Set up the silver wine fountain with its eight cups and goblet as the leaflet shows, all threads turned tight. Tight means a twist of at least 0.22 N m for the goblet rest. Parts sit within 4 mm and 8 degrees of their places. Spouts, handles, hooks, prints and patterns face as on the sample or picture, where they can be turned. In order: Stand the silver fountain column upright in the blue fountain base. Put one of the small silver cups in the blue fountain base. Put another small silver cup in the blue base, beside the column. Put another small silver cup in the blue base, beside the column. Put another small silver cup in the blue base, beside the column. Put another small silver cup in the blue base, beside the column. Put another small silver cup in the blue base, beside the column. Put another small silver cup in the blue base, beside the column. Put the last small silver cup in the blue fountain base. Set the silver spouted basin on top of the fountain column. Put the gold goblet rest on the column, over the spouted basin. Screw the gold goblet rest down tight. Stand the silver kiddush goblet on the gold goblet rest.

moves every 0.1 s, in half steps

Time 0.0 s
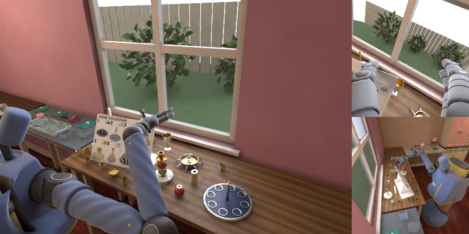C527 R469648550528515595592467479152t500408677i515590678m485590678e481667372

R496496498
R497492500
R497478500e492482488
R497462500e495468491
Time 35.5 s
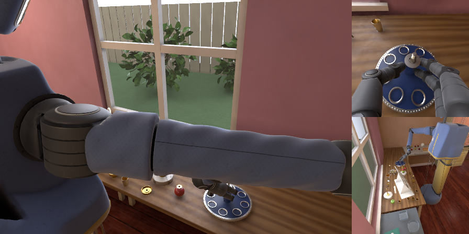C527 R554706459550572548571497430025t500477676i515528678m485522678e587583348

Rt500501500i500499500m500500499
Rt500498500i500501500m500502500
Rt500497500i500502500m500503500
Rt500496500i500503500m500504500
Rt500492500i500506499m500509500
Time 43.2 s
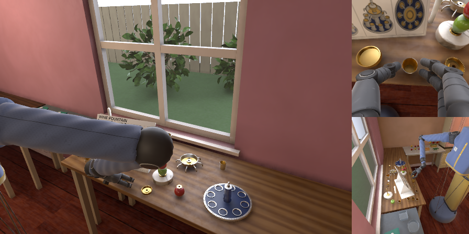C527 R424717496533576556586500449046t500465677i515534678m485533678e480593387

R497500500
hold
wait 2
Rt500508500i500492500m500492500
Rt500512500i500489500m500488500
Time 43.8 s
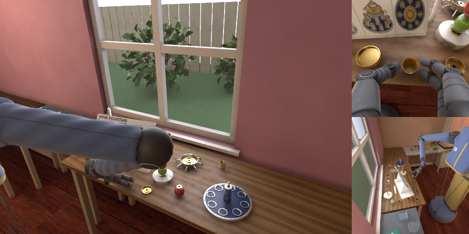C527 R424718496532577556586500450043t500466677i515532678m485532678e480594387

Rt500504500i500497500m500497500
Rt500503499i500498499m500498499
Rt500502499i500498500m500499500
Rt500504499m500497500
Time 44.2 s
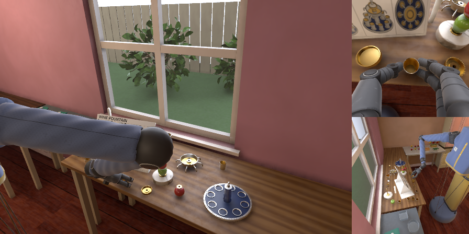C527 R424718496532577556586500450031t500473676i515527677m485526677e480594387

Ri500497500
hold
hold
hold
R500478497
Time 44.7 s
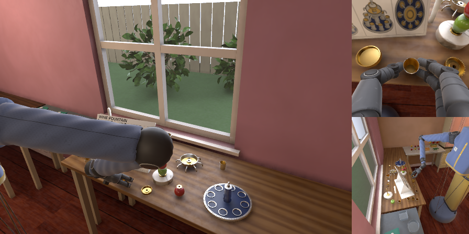C527 R424718496532577556586500450029t500474676i515526678m485525678e480594387

R507458496
R529440487500504500500
R553436477500508500500
R577446465499510499500
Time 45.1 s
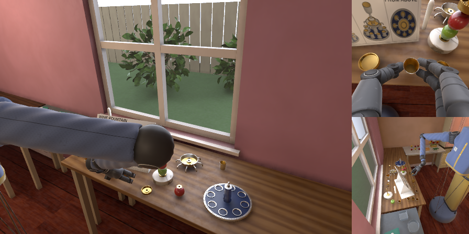C527 R430707493534576555585500447028t500474676i515526678m485525678e481586378

R593460461499510499500e497454407
R600472457500510500500e493454405
R603478457500512500500
R603482457499512499500
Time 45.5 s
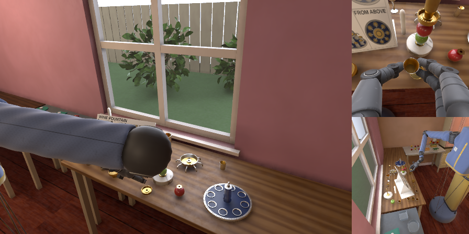C527 R451701484538577552581500441028t500474676i515526678m485525678e479578359

R603482457499512499500
R602484456499512499500
R603484455499512499500
R603484457500512500500
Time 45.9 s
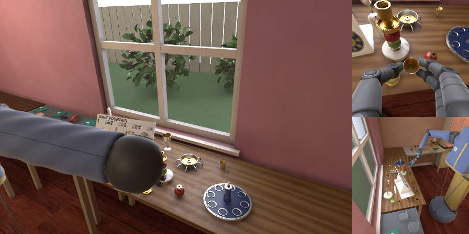C527 R473698475542577548576499435028t500474676i515526678m485525678e475574343

R603484457501512499500
R603486457500512497500
R603486457499512499500
R603486460499512499500
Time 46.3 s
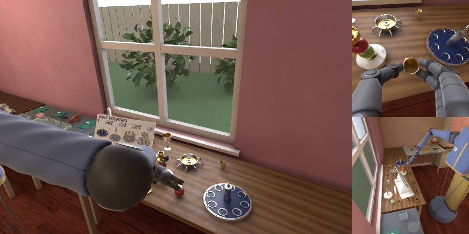C527 R492697467546577545571499429028t500474676i515526678m485525678e471572332

R603486460500512500500
R603486460501512499500
R604486459500512497500
R603488460499512499500
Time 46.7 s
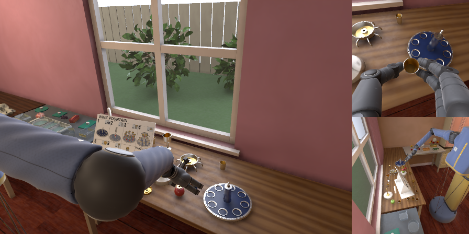C527 R518694457550577541564499423028t500474676i515526678m485525678e469570327

R604488459499514499500
R604490459499514499500
R604492459500512497500e507496507
R603498460501512499500e509496516
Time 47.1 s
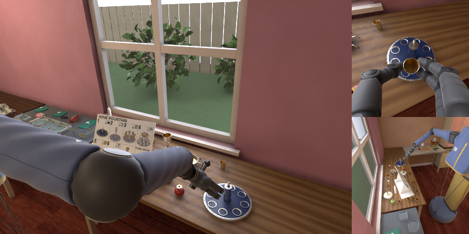C527 R540693449553577536557499418028t500474676i515526678m485525678e469570326

R603504463501512499500
R590524467499510499500
R574540474499508499500
R544550486499506499500
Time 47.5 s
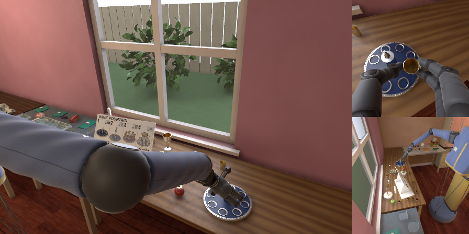C527 R560699442555577532551499414028t500474676i515526678m485525678e471570332

R519552493
R501538499
R497522497
R493508498
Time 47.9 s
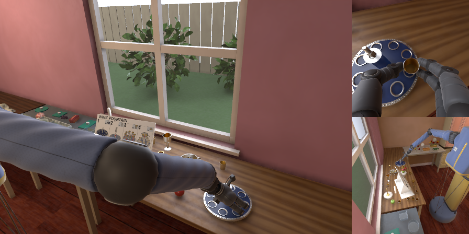C527 R563708441556577531550499413028t500474676i515526678m485525678e473572337

R494502500
hold
hold
hold
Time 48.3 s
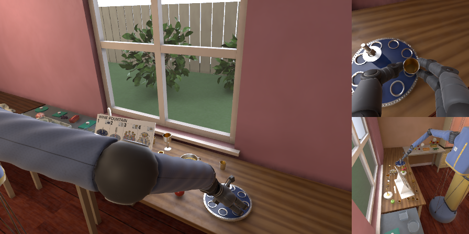C527 R563708441556577531550499413028t500474676i515526678m485525678e473573338

R499508501498500504500
R499518501494500508500
R499520501
R499516501
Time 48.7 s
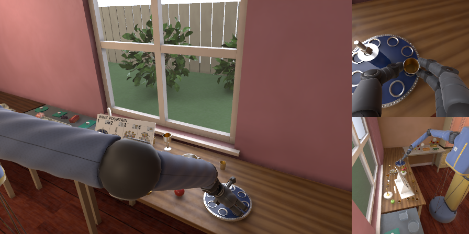C527 R563712441553579529550498413028t500474676i515526678m485525678e475573341

R497508497
R497500497
hold
R497496500
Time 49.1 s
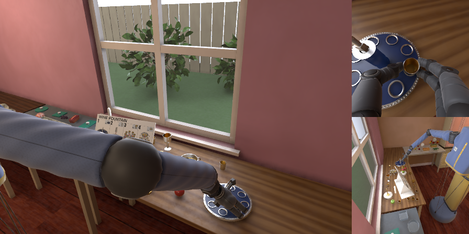C527 R563714441553580529550498413028t500474676i515526678m485525678e475574342

hold
hold
Rt500501500
Ri500499500m500499500
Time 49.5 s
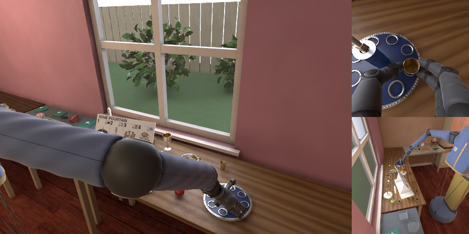C527 R563714441553580529550498413029t500474676i515526678m485525678e475574342

Rt500499500i500501500m500501500
Rt500498500i500503500m500503500
Rt500496500i500504500m500504500
Rt500495500i500505500m500505500
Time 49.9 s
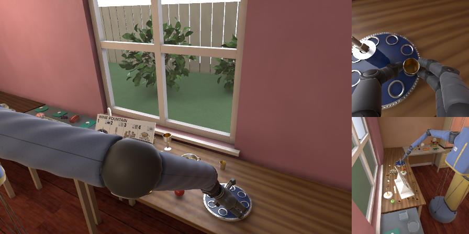C527 R563714441553580529550498413032t500473676i515527678m485526678e475574342

R497496500t500495500i500505500m500505500
Rt500496500i500503500m500504500
hold
hold
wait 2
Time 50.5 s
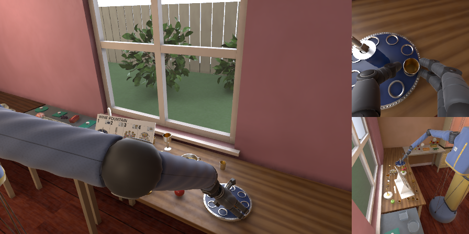C527 R563714441553580529550498413043t500466676i515532678m485532678e475574342

R496480498
R492462497
R487448495
R482444498499500501500
